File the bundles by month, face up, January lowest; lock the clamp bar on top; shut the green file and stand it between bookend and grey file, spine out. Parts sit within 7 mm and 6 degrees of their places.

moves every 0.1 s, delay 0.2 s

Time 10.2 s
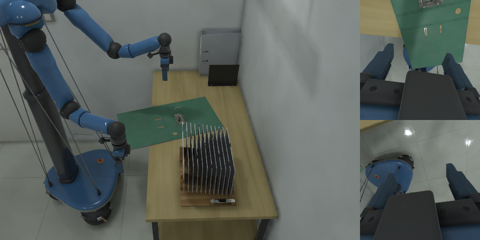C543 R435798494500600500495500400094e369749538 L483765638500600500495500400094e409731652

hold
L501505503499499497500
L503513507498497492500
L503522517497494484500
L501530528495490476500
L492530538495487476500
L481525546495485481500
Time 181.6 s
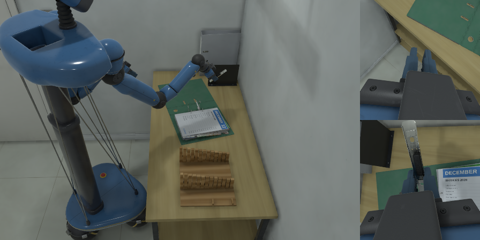C543 R560777650551577539535523409017e474770584 L430793680556573540557501418013e342792618

R493509497499500503500
R486522492497499508500
R477538486494499513500
R469550482492499518500
R463559479491498521500
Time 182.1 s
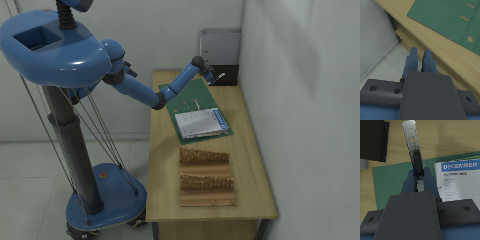C543 R556783647544582537533523409017e473771583 L430793680556573540557501418013e342792618

R460561477491498522500
R461559479491498521500
R464554483492498519500
R470545492493498515500
R479533502495499510500
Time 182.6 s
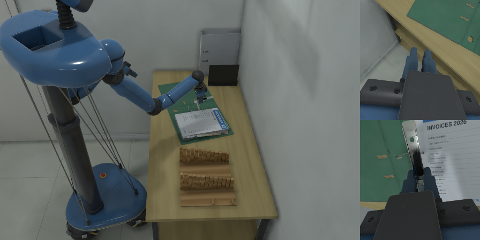C543 R536816636508597522528519406017e468776578 L430793680556573540557501418013e342792618

R488519508498500505500
R495508509
R498502505
hold
hold
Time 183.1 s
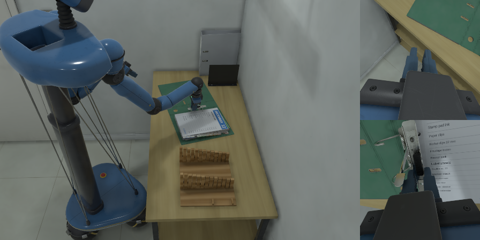C543 R528829637495599516527517405017e467776579 L430793680556573540557501418013e342792618

hold
hold
R501502500
R502504500500500499500
R502506500
R501509500500501499500
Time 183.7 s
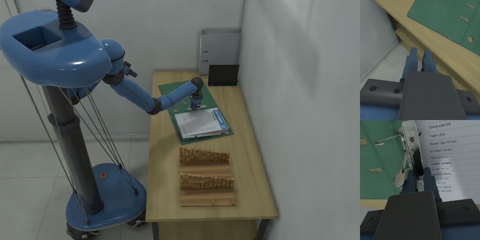C543 R528829638495598517527517405017e467776579 L430793680556573540557501418013e342792618

R501511500
R500511499
R500511498
R501509498
R501504499
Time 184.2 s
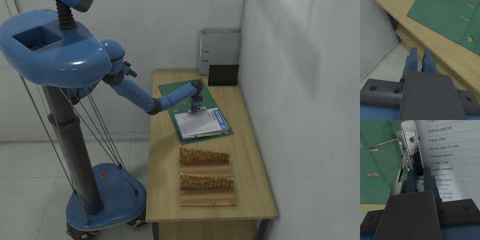C543 R528834638497599517527517405017e466777579 L430793680556573540558501418013e342792618

hold
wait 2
R500500500500500500510
R500500500500500500507
hold
hold
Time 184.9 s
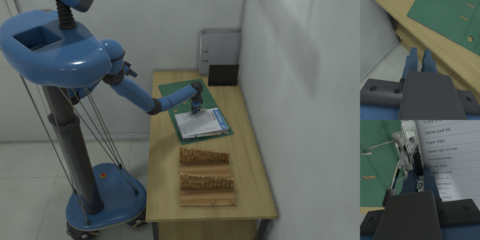C543 R528836637497599517526517405017e467777579 L430793680556573540557501418013e342792618

hold
hold
R500497499
R500491498
R500489498500500500476
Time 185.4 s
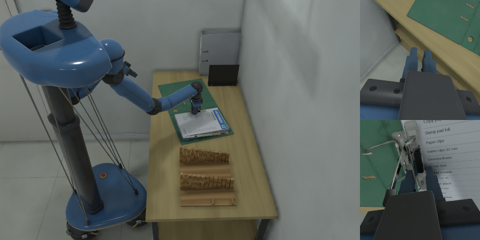C543 R528836637497599517526517405024e467777579 L430793680556573540557501418013e342792618

R500493499
hold
hold
hold
hold
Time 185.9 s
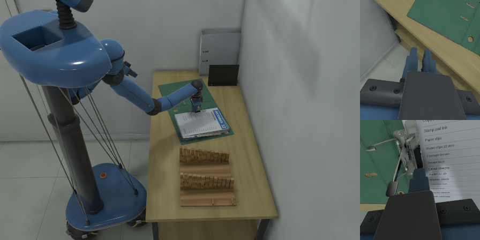C543 R528833636497599517526517405000e466777579 L430793680556573540557501418013e342792618

R504498501500500497500
R508497501500501494500
R513498503501501490500
R515500505501501487500
R512502505500501489500
R508503505500501494500
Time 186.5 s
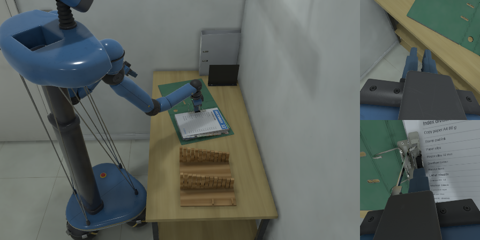C543 R533832638508598517527515405000e465778578 L430793680556573540557501418013e342792618

R504502503500500497500
hold
hold
hold
R500502499
R500505500
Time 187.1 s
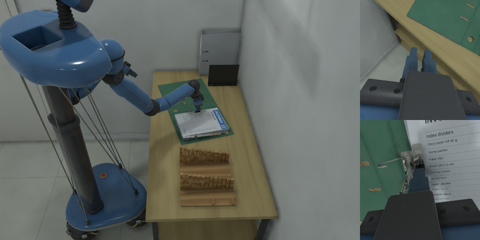C543 R536833639517597517528512405000e464778579 L430793680556573540557501418013e342792618

R500506500
R499506500
R497507499
R496507498
R495505498
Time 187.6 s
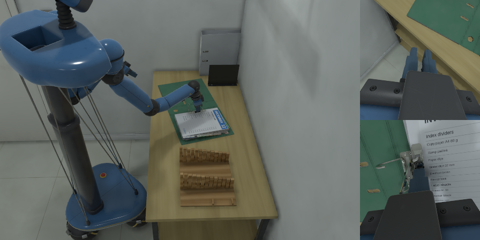C543 R536835639517597517528512405000e464778579 L430793680556573540557501418013e342792618

R496503499
R496499499
R496496499
R497495499
hold
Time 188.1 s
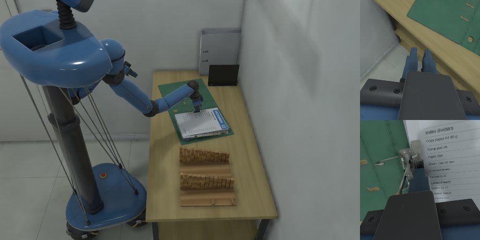C543 R535834639517597517528512405000e462779578 L431793680556573540557501418013e342792618

R500499500
hold
hold
hold
R501492499
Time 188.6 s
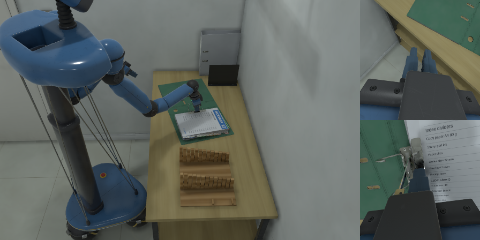C543 R534833639517597517528512405000e462779578 L430793680556573540557501418013e342792618

R503483497499500499500
R509470497496500498500
R514462497493500496500
R515466499493501496500
R512475500494501497500
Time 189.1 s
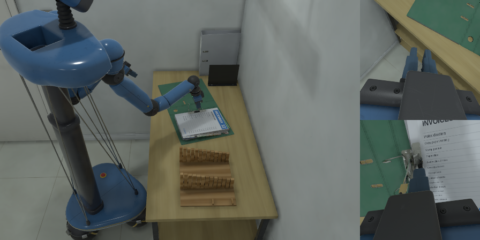C543 R537824638519597513528508404000e464778579 L430793680556573540557501418013e342792618

R507486500
hold
hold
hold
R498500505
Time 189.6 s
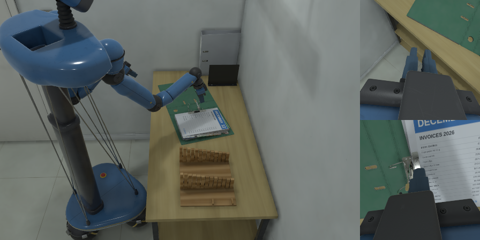C543 R541815637523597507527500404000e468774583 L430793680556573540557501418013e342792618

R497500510499500502500
R495500516499500503500
R492501519499500503500
R487503514500500500500
R484504507502500496500
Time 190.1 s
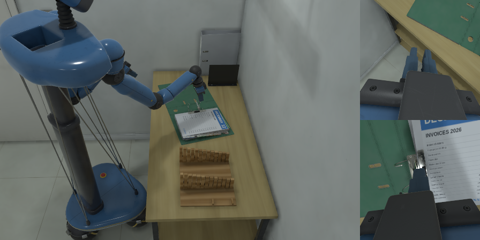C543 R540815641521598506527500404000e469772586 L430793680556573540557501418013e342792618

R481506500503500492500
R480507495503500489500
R480509494504500486500
R482509494504500484500
R483511495504500483500
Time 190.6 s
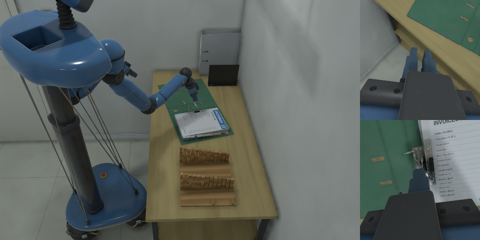C543 R531818645530595509527500404000e459779583 L430793680556573540557501418013e342792618

R484512496505500483500
R485515496505499485500
R486518495503499489500
R488522495501500494500
R490524497
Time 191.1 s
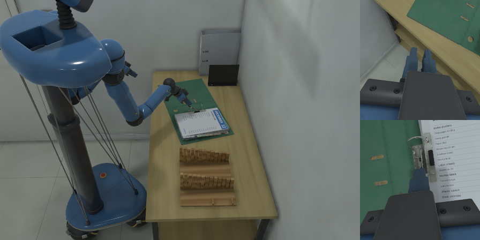C543 R521824642559579517528500404000e441788569 L430793680556573540557501418013e342792618

R493521498500500500500
R495515498
R498507500
R499502500
hold
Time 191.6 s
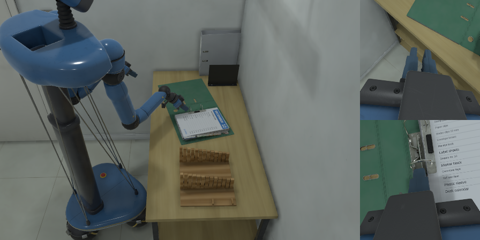C543 R517834640562577518528500404000e436790563 L430793680556573540557501418013e342792618

hold
R496494499
R492488497500501500500
R491484496501506502500
R493483497503512506540
R502486499506521510540
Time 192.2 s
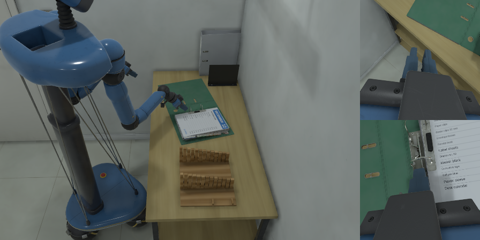C543 R516832640562577518528500404000e435790562 L430793680556573540557501418013e342792618

R511491500507529513540
R516494502508533515540
R518496503508535516540
R517496503508535516540
R516495504509535516540
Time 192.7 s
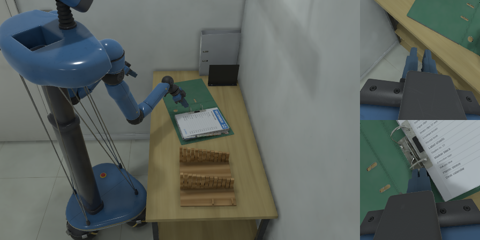C543 R518825639550587502483512402009e443787573 L430793680556573540557501418013e342792618

R516494504509536516540
R517494505509536516540
R516495505509534515527
R515495505508531513500
R511496504506523510500
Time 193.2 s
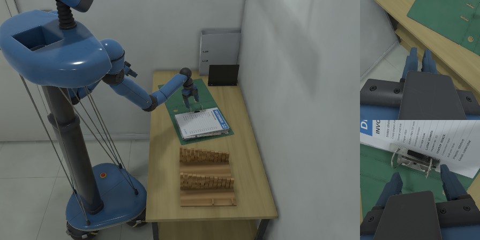C543 R527823642518598494422511438081e462775587 L430793680556573540557501418013e342792618

R507497503504515507500
R503498502502507503500
R501498501501502501500
hold
hold
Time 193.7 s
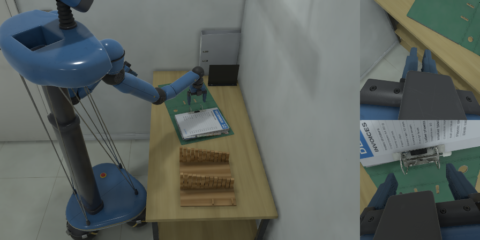C543 R532821644500600500404500472093e473767590 L430793680556573540557501418013e342792618

R500505499
R500510499
R499516499
R499520500500500499500
R499521500
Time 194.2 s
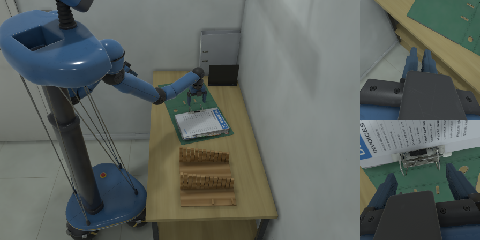C543 R532823644499600500404500472093e473767590 L430793680556573540557501418013e342792618

R500520500
R500515500
R500509500
R500504500
hold
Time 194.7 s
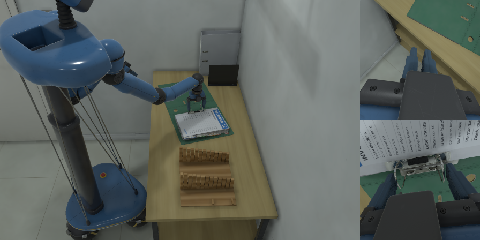C543 R532834644500600500404500472093e473767590 L430793680556573540557501418013e342792618

hold
R500499500500500500492
hold
R500500500
R500500500500500500492
R500500500500500500492
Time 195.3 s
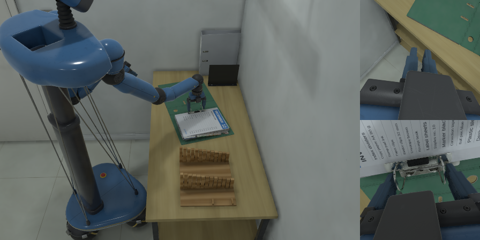C543 R532835644500600500404500472089e473767590 L430793680556573540557501418013e342792618

hold
hold
R500500500500500500492
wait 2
R499500500500498500500
R497500501500495500500
R495500503500490500500
R493500504500486500500
R492500505500483500500
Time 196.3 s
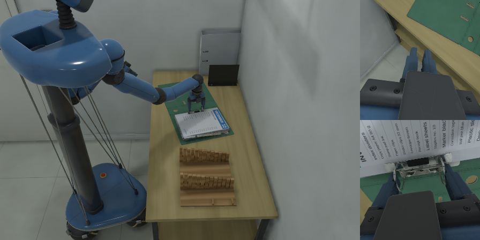C543 R532835644500600500404500472083e473767590 L431793680556573540557501418013e342792618

R491500505500481500500
R490500506500480500500
R490500506500480500500
R490500505500480500500
R490500505500481500500
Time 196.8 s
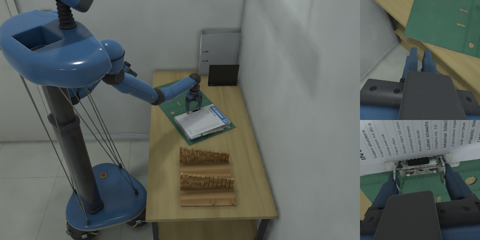C543 R527835646500600500415500447084e470769591 L430793680556573540557501418013e342792618

R491500506500481500500
R491500506500481500500
R491500505500481500500
R491500505500481500500
R490500506500481500500
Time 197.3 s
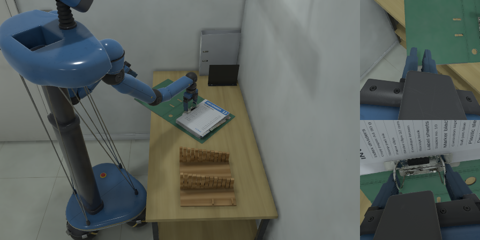C543 R522835649500600500437500422084e467770591 L430793680556573540557501418013e342792618

R490500506500481500500
R490500505500481500500
R491500505500481500500
R491500506500481500500
R491500506500481500500
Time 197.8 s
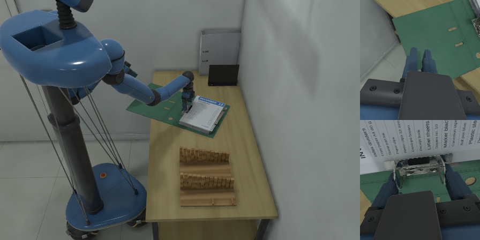C543 R517835652500600500465500406084e464771592 L430793680556573540557501418013e342792618

R491500506500481500500
R491500506500481500500
R490500505500481500500
R490500505500481500500
R491500506500481500500
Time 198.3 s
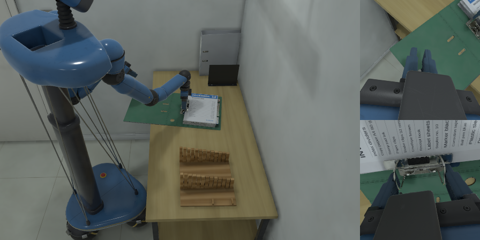C543 R512835655500600500497500400084e462772593 L430793680556573540557501418013e342792618

R491500506500482500500
R494500504500488500500
hold
hold
R497500502500491500500
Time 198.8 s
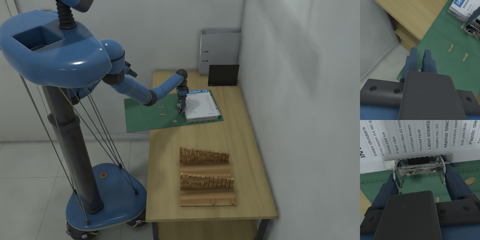C543 R507835658500600500525500403084e460773594 L430793680556573540557501418013e342792618

R493500504500484500500
R490500506500479500500
R489500507500480500500
R489500506500481500500
R490500505500481500500
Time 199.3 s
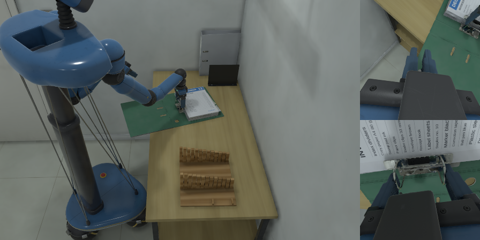C543 R505835659500600501541500409084e459773594 L431793680556573540557501418013e342792618

R491500506500481500500
R491500506500481500500
R490500506500481500500
R490500506499481500500
R490500506499481500500
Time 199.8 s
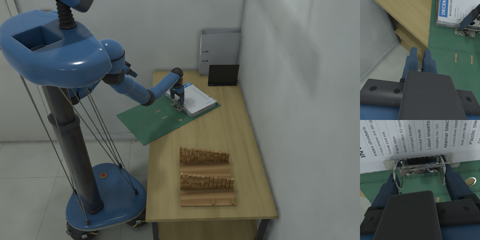C543 R500835662500600501568500427084e456773595 L430793680556573540557501418013e342792618

R490500506500481500500
R490500505500481500500
R490500505500481500500
R490500506500481500500
R491500506500481500500
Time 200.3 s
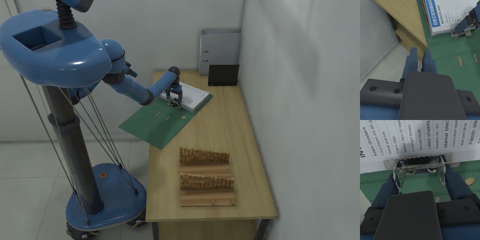C543 R495835665500600501588500452084e454773596 L430793680556573540557501418013e342792618

R491500506500481500500
R490500505500481500500
R490500505499481500500
R491500505499482500500
R492500505500484500500
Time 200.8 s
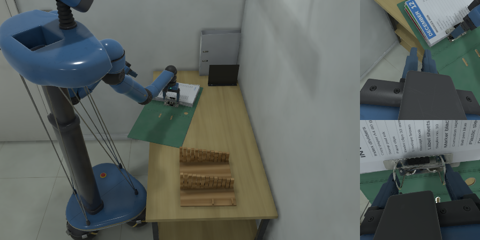C543 R490835669500600501599500483084e452773597 L430793680556573540557501418013e342792618

R492500504500486500500
R494500503500489500500
R496500501500492500500
R498500500500495500500
hold
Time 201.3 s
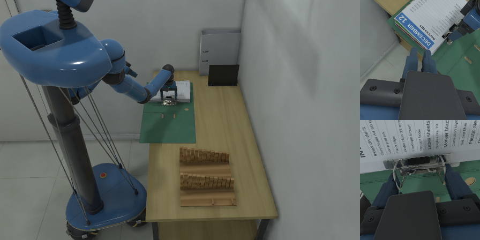C543 R486835671500600500600500506084e451773599 L430793680556573540557501418013e342792618

hold
R500500500500498500510
hold
hold
hold
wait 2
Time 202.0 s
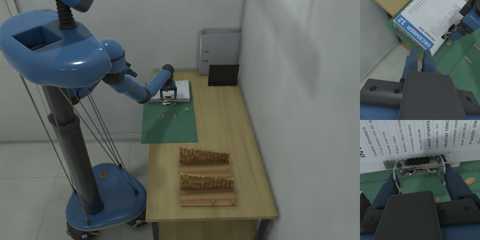C543 R485835671500600501599500510085e451773599 L430793680556573540557501418013e342792618

hold
hold
R500492499 L502504498505502499507
R500483499 L504509495511504499500
R501473497500501500500 L506514489519508498500
